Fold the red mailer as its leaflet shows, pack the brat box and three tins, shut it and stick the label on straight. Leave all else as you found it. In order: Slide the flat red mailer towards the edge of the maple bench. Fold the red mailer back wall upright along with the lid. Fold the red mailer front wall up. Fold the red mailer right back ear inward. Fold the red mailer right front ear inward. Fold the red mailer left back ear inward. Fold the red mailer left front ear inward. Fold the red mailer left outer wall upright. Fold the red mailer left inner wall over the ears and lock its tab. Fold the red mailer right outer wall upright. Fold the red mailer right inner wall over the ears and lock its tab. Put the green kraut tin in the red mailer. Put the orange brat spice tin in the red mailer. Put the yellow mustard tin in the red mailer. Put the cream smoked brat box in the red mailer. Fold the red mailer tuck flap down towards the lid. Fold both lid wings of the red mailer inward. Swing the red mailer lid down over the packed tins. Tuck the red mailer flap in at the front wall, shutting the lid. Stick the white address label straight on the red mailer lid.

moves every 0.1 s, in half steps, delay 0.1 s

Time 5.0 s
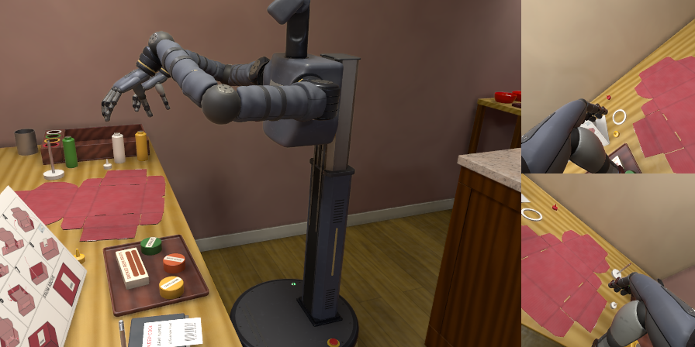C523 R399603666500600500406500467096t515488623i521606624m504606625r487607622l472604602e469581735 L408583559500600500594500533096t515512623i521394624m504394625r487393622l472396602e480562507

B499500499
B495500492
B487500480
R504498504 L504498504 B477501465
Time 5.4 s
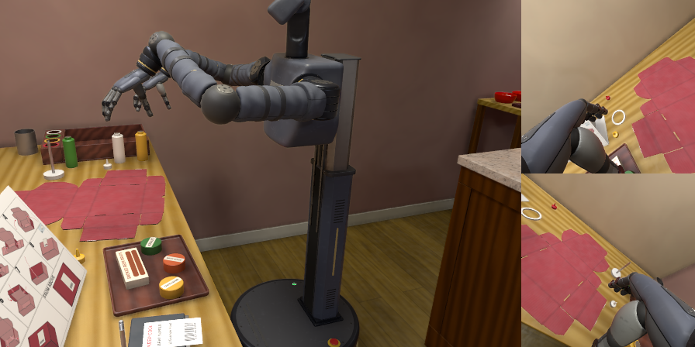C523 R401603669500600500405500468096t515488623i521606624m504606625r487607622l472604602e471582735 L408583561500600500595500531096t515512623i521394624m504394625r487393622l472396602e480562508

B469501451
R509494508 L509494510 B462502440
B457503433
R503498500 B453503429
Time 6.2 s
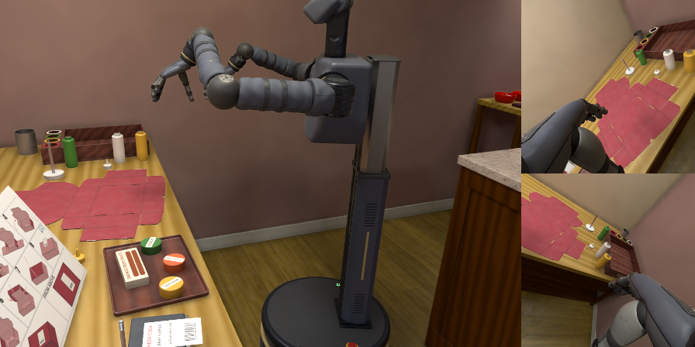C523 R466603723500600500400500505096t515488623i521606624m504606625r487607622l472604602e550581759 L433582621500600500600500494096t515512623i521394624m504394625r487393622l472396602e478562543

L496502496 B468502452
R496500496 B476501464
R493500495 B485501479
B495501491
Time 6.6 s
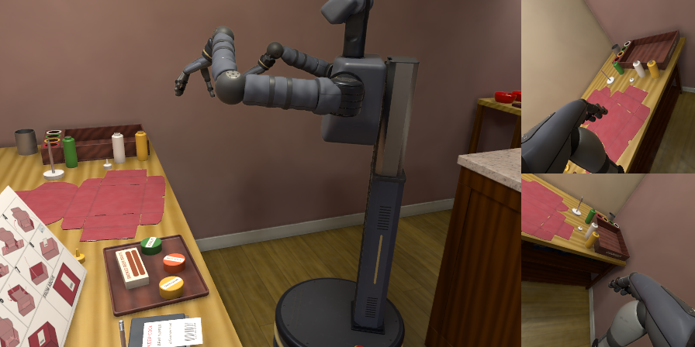C523 R494603736500600500402500519096t515488623i521606624m504606625r487607622l472604602e586580760 L447582639500600500598500481096t515512623i521394624m504394625r487393622l472396602e482562558

R492502497 L493504495 B505501491
L492504497 B514500480
R497502503 L494502502 B523500465
B531499452
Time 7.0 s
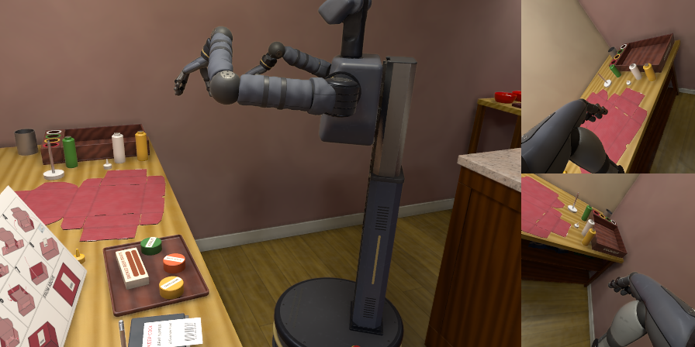C523 R495603739500600500403500523096t515488623i521606624m504606625r487607622l472604602e589581760 L444582644500600500597500477096t515512623i521394624m504394625r487393622l472396602e479562561

L499500508 B537498441
R498502504 B542498433
B546497429
L500500500 B549497424
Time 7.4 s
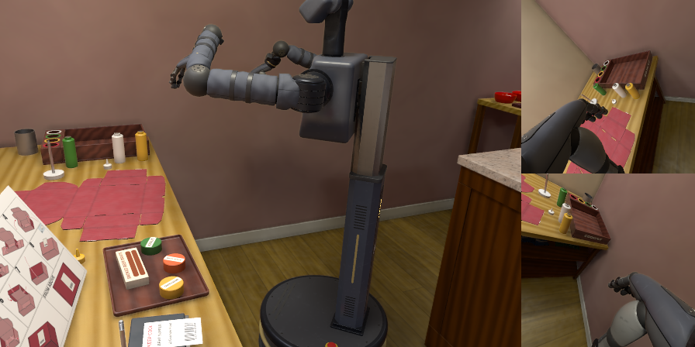C523 R501603760500600500408500539096t515488623i521606624m504606625r487607622l472604602e598581763 L435582675500600500592500460096t515512623i521394624m504394625r487393622l472396602e456562585

R501500501 B550496422
B549496424
B547497429
B543497437
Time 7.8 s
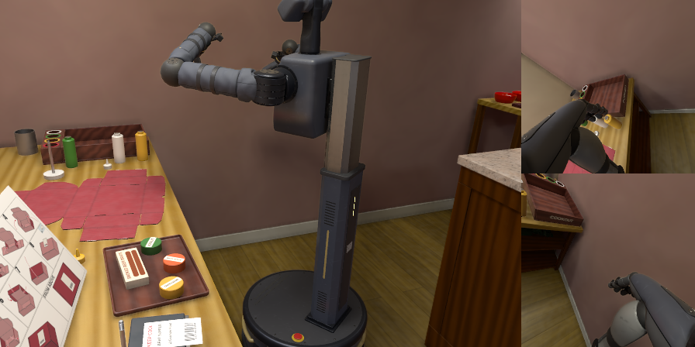C523 R515603784500600500420500560096t515488623i521606624m504606625r487607622l472604602e610580764 L431583716500600500580500440096t515512623i521394624m504394625r487393622l472396602e431562623

B537498444
B530498454
R502498496 L502498496 B522499467
B514499480
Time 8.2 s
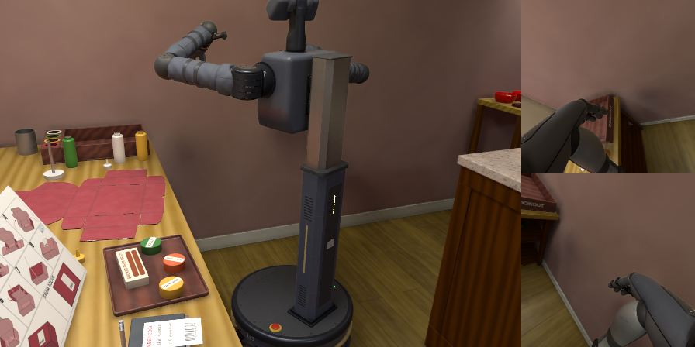C523 R528603798500600500430500572096t515488623i521606624m504606625r487607622l472604602e619580763 L434583745500600500570500428096t515512623i521394624m504394625r487393622l472396602e419562655

R499498496 L499498493
B501499505
R499496496 B501499515
B503499524
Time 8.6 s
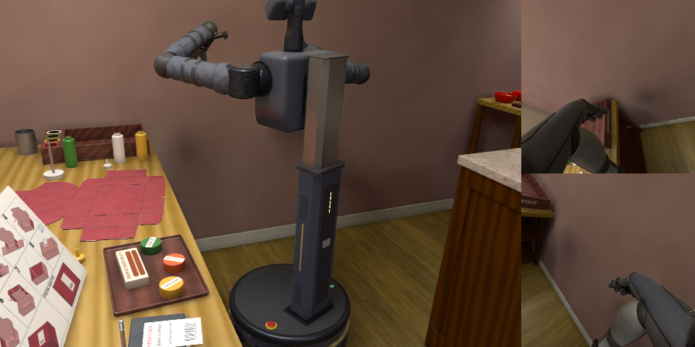C523 R528603800500600500431500572096t515488623i521606624m504606625r487607622l472604602e620581764 L434582747500600500569500428096t515512623i521394624m504394625r487393622l472396602e416562662

R496502501 L496500501 B504499532
B505499540
L497500497 B506500548
R497496497 B507500556
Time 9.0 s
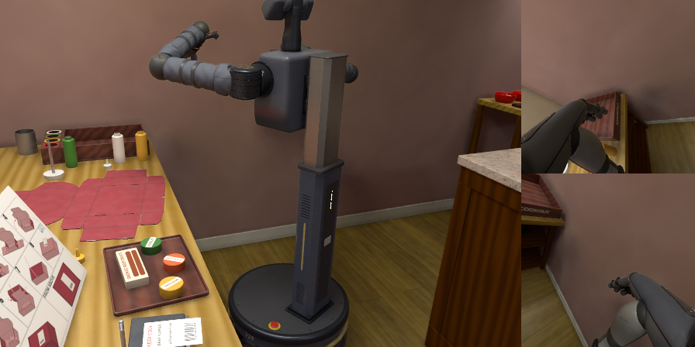C523 R511603799500600500424500565096t515488623i521606624m504606625r487607622l472604602e607582772 L422582737500600500576500435096t515512623i521394624m504394625r487393622l472396602e414562652

B508500562
B509500567
B509500572
L499500499 B510500577
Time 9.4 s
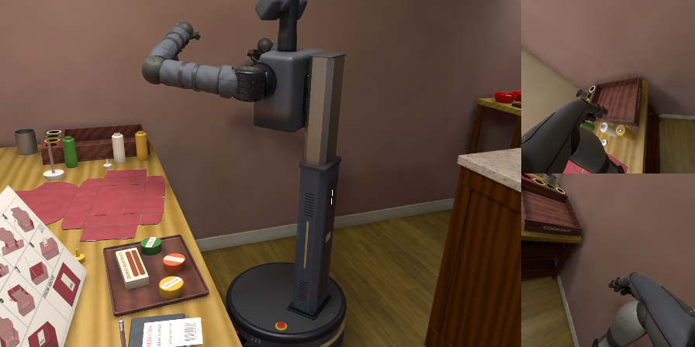C523 R480603793500600500413500549096t515488623i521606624m504606625r487607622l472604602e581582784 L405582715500600500587500450096t515512623i521394624m504394625r487393622l472396602e413562631

R500500497 B510500580
B510500582
B510500584
B511500584
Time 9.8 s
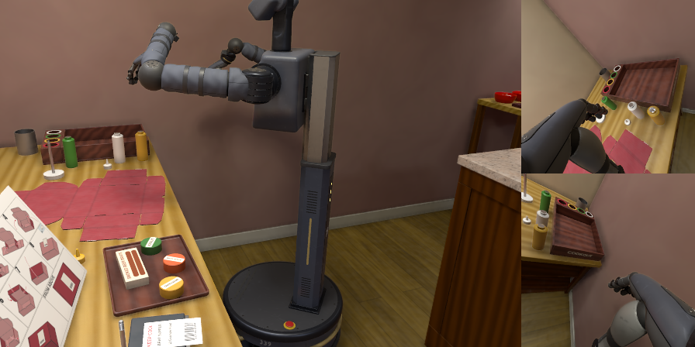C523 R444603777500600500404500528096t515488623i521606624m504606625r487607622l472604602e545582792 L390582684500600500596500472096t515512623i521394624m504394625r487393622l472396602e417562604

B511500583
B511500582
B510500579
B510500575
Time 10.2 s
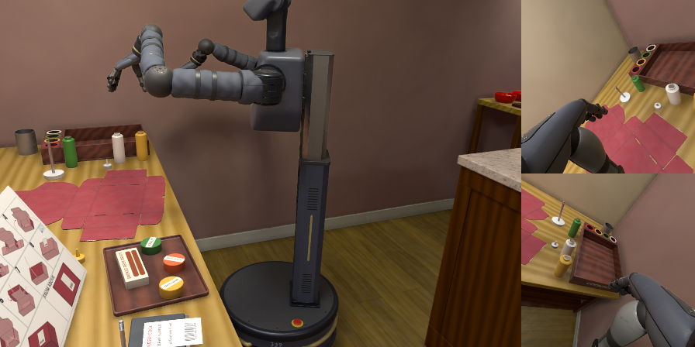C523 R413603752500600500400500504096t515488623i521606624m504606625r487607622l472604602e506582791 L382582649500600500600500496096t515512623i521394624m504394625r487393622l472396602e428562578

B509500570
B508500564
B507500557
B507500549
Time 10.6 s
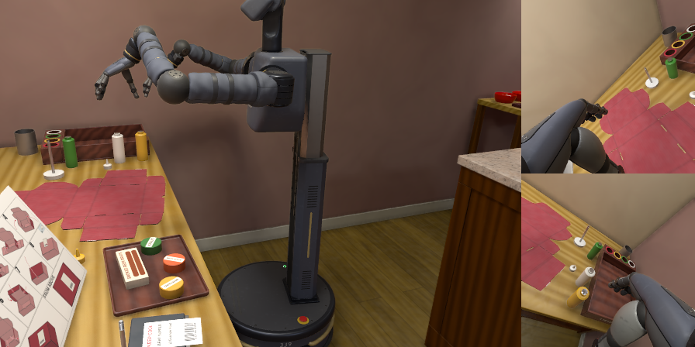C523 R392603727500600500401500484096t515488623i521606624m504606625r487607622l472604602e475582784 L382583619500600500599500516096t515512623i521394624m504394625r487393622l472396602e442562559

B506500542
R501500501 L500500503 B505500533
B503500524
R503498503 B502500514
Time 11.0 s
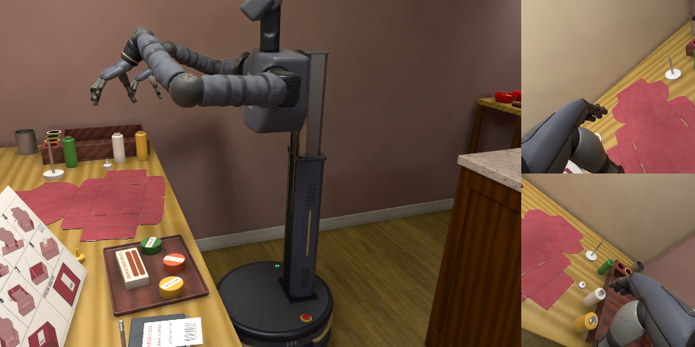C523 R382603710500600500404500472096t515488623i521606624m504606625r487607622l472604602e456582775 L385583602500600500596500528096t515512623i521394624m504394625r487393622l472396602e453562548

R502498506 L501498504
hold
hold
R500500500
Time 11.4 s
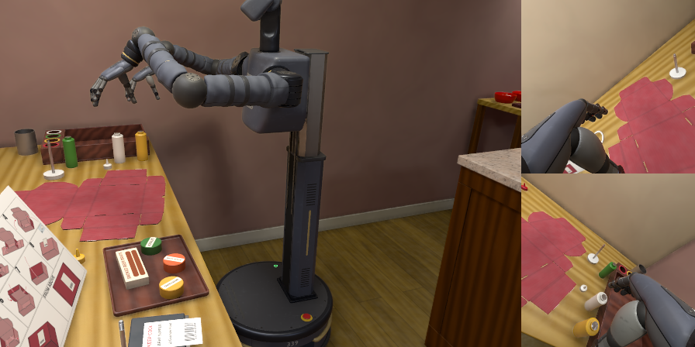C523 R381603708500600500404500470096t515488623i521606624m504606625r487607622l472604602e453581774 L386582601500600500596500529096t515512623i521394624m504394625r487393622l472396602e455562547

hold
hold
hold
hold
L500500500
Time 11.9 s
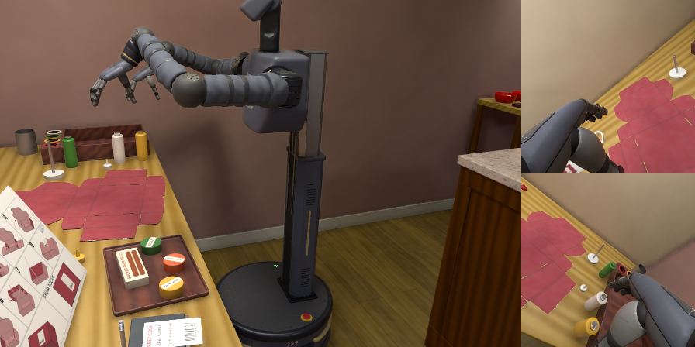C523 R381603709500600500404500471096t515488623i521606624m504606625r487607622l472604602e453581774 L385582601500600500596500529096t515512623i521394624m504394625r487393622l472396602e455562547

L496506496501502499500
L487516488504504499500e499530499
L476526479504506499500e499550496
L469540468506510498500e501562499
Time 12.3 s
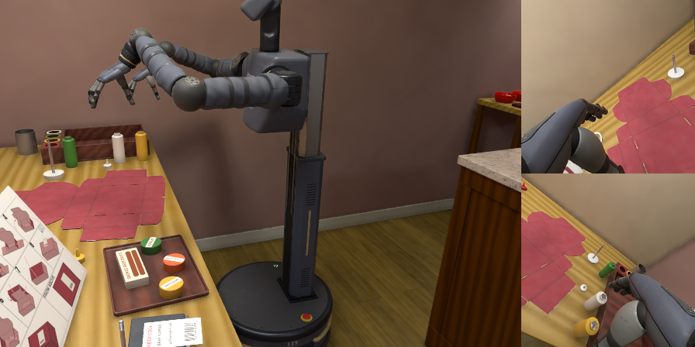C523 R381603709500600500404500471096t515488623i521606624m504606625r487607622l472604602e453581774 L383585599501600502596499527096t515512623i521394624m504394625r487393622l472396602e455564546

Re500502500 L466556455506510498500e507572493
L466572440506508498500e516584491
L469588426504508496500e521600497
L476602415503506495500e527600500
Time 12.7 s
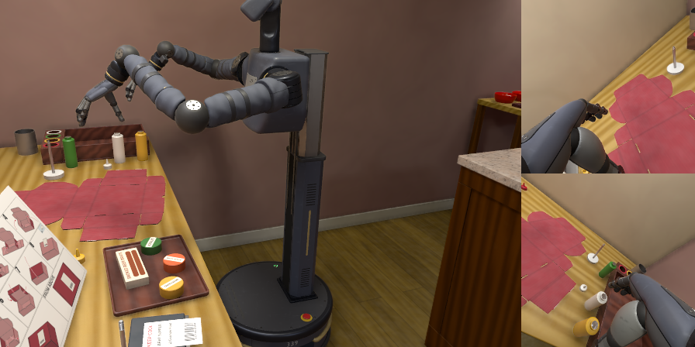C523 R381603709500600500404500471096t515488623i521606624m504606625r487607622l472604602e453581774 L376598589503600506598495520096t515512623i521394624m504394625r487393622l472396602e456580545

L486618408502504493500e535596501
L499624405499502493500e541590501
L511624407496502490500e542580503
L522616416495502488500e541568504
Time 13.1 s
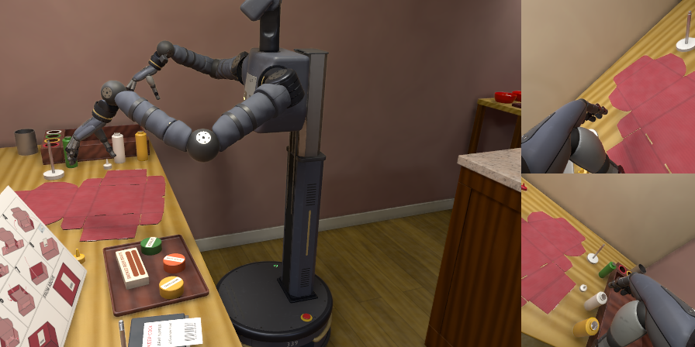C523 R381603709500600500404500471096t515488623i521606624m504606625r487607622l472604602e453581774 L374624569510599507598489517096t515512623i521394624m504394625r487393622l472396602e463601546

L524598431495500491500e535554504
L523574448495500494500e530540503
L518546469496500496500e518524503
L508520488
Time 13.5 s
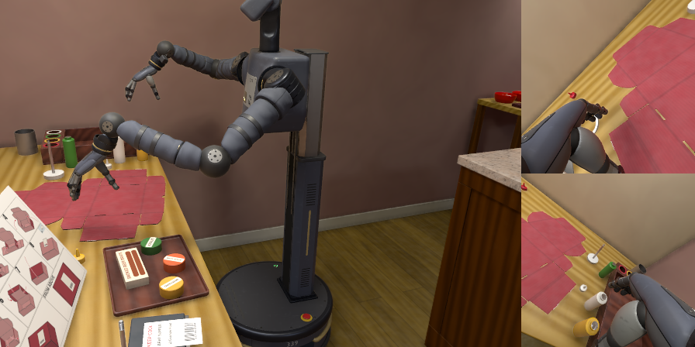C523 R381603708500600500404500471096t515488623i521606624m504606625r487607622l472604602e453581774 L380643555516599504597483517096t515512623i521394624m504394625r487393622l472396602e471613547

hold
hold
hold
hold
hold
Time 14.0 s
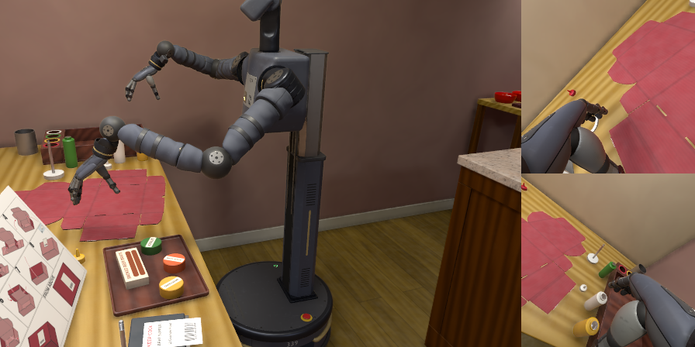C523 R381603709500600500404500471096t515488623i521606624m504606625r487607622l472604602e453581774 L380644554517599503597483517096t515512623i521394624m504394625r487393622l472396602e472614547

R500500500
R496504498
R486512496499502499500
R473524494496506498500
R464536489496508498500e475548474
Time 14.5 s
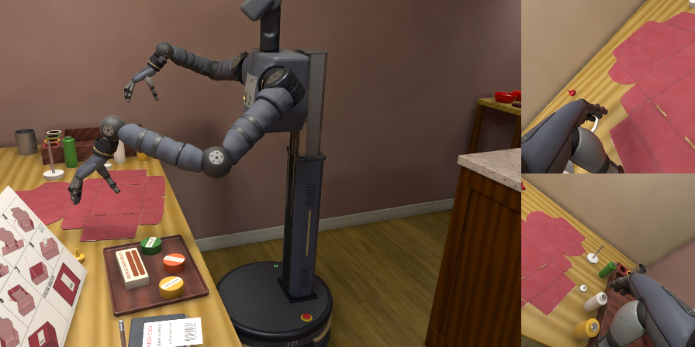C523 R379605708501600499404500472096t515488623i521606624m504606625r487607622l472604602e452583773 L380644554517599503597483517096t515512623i521394624m504394625r487393622l472396602e472614547

R457546482497508497500e466562461
R454558472498508494500e459566451
R453568462498508494500e458570441
R455574449499508493500e459574429
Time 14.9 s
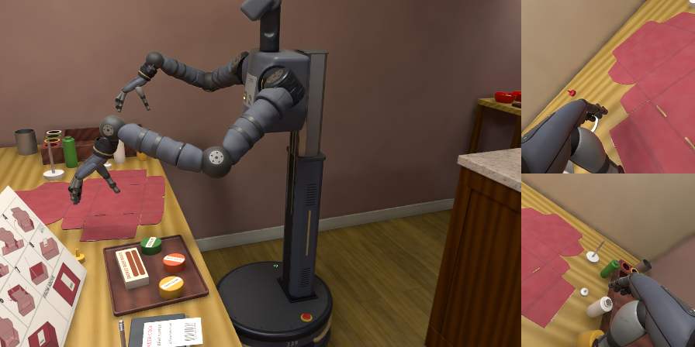C523 R369616703504600496403503478096t515488623i521606624m504606625r487607622l472604602e445595765 L380644554517599503597483517096t515512623i521394624m504394625r487393622l472396602e472614547

R459576438501508492500e458568419
R466574428503506492500e461562414 L501500499
R476570425505502490500e466554413
R485560423506500492500e471544416
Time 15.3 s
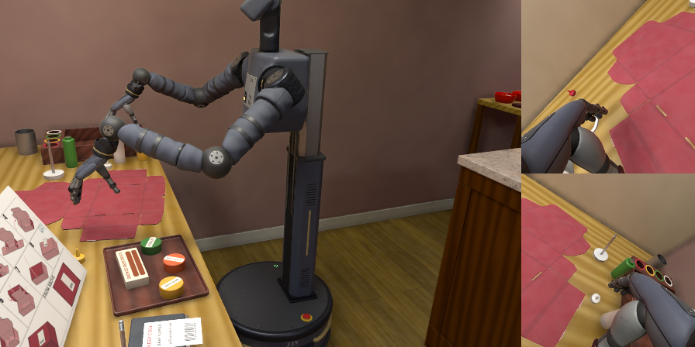C523 R361632689511599497402510483096t515488623i521606624m504606625r487607622l472604602e436610748 L380644554517599503597483517096t515512623i521394624m504394625r487393622l472396602e472614547

R492552427507500493500e477536422
R496540435506500495500e483526432
R499528450504500496500e489518448
R501518467504500499500
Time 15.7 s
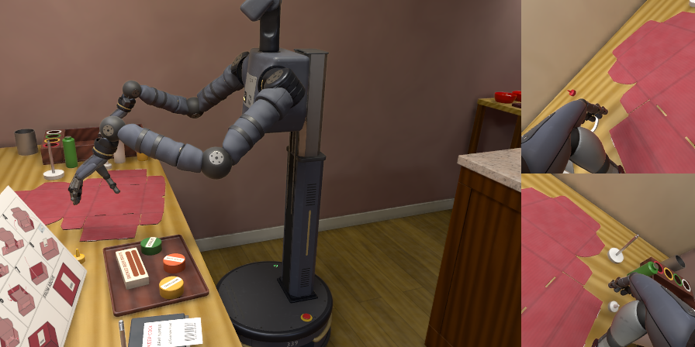C523 R360643674517599502403517483096t515488623i521606624m504606625r487607622l472604602e431618731 L380644554517599503597483517096t515512623i521394624m504394625r487393622l472396602e472614547

R501508486
R500502497
hold
hold
hold
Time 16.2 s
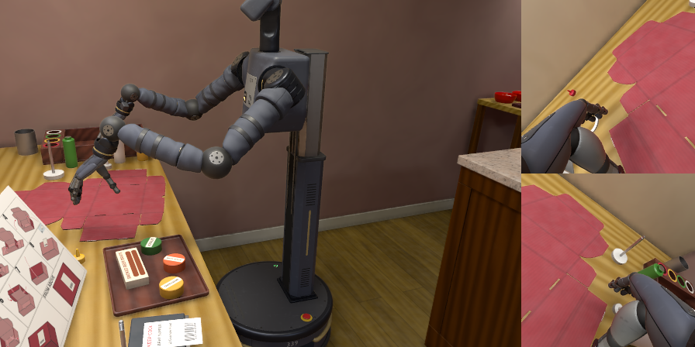C523 R360645672517598503403517483096t515488623i521606624m504606625r487607622l472604602e430619727 L380644554517599503597483517096t515512623i521394624m504394625r487393622l472396602e472614547

R496512498 L494522500
R493528498 L487548498
R489548496 L480576496
R483562496 L476592494
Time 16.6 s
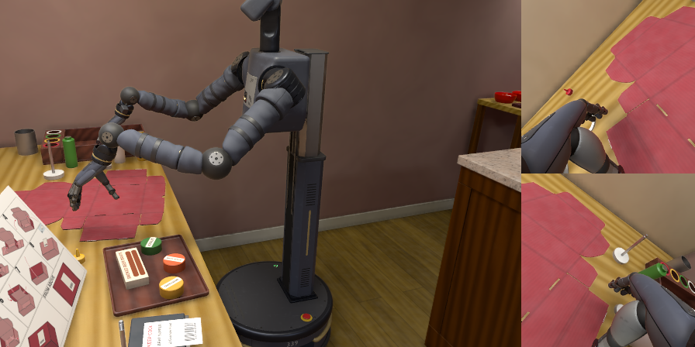C523 R359649671517599503403517483096t515488623i521606624m504606625r487607622l472604602e430620727 L378651553517598503597483517096t515512623i521394624m504394625r487393622l472396602e472615548

R482572495 L483590496
R482572495 L493574498
R489562496 L507550502
R497550500 L521530503
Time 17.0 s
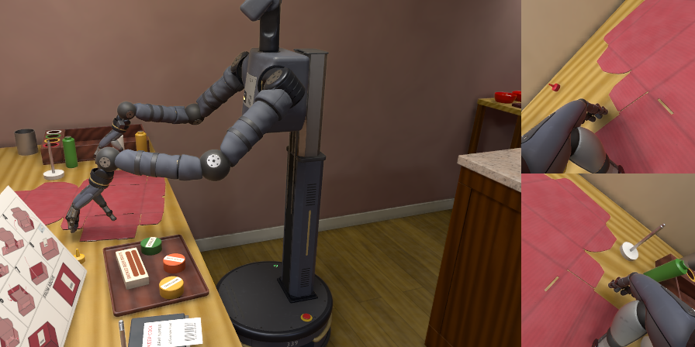C523 R355664670517598503403518483096t515488623i521606624m504606625r487607622l472604602e432623723 L376669553518598503597482517096t515512623i521394624m504394625r487393622l472396602e471618553

R506538500 L535514504
R511526501 L548504506500498500500
R518514503 L555504508500496497500
R525506504500498500500 L559504507500494497500m500502501
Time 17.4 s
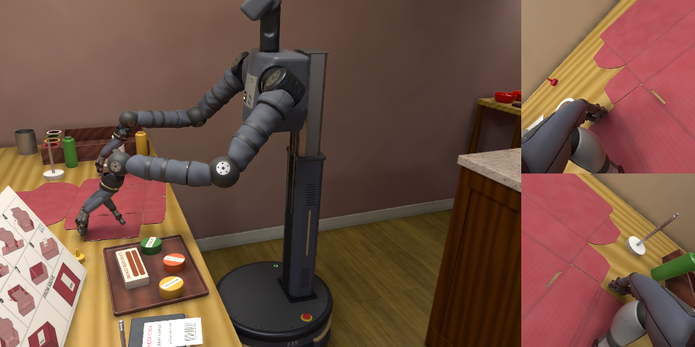C523 R356671670517599503403517483096t515488623i521606624m504607625r487607622l472604602e434626723 L383671554516599503597484518096t515512623i521394624m504392625r487393622l472396602e478623551

R534502505499496499500 L559504507500494497500m500503501
R541502504499494499500 L560504508500494497500
R544502504501492499500m500498501 L560504508502494496500m500504501
R544502504501492499500 L560504508502494496500
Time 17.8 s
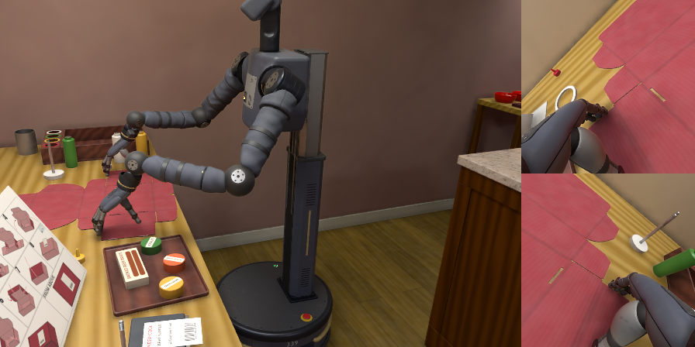C523 R364671671516599503403516480096t515488623i521606624m504608625r487607622l472604602e438628727 L395671556516599503596484522096t515512623i521394624m504392625r487393622l472396602e489628547

R544502504500494497500m500497501 L560504508500494497500i500501500
R542502503500494497500 L560504508500494497500m500504501
R542502503500492497500 L560504508502494496500
R542504503500492497500m500497500 L560504508502494496500e546502483
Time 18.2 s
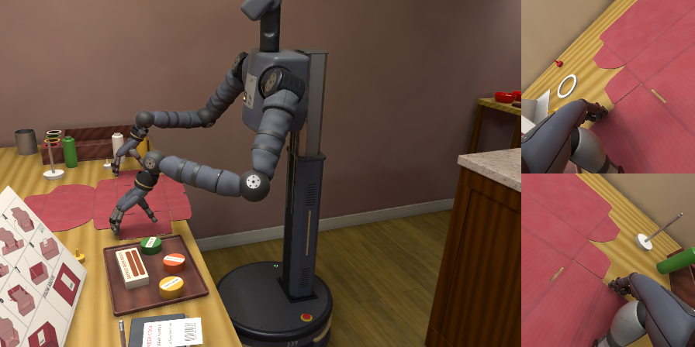C523 R373671672516599504405516475096t515488623i521606624m504608625r487607622l472604602e443629733 L408671558515599504595484526096t515512623i521395624m504393625r487393622l472396602e500631544

R542504503500492497500m501497500 L560504508502494496500
R545502503500494497500m501496500 L560504508502494496500i500499500
R545502503500494497500m501497501 L559504509500494497500m500504500
R542502503501492499500 L559504509500494497500
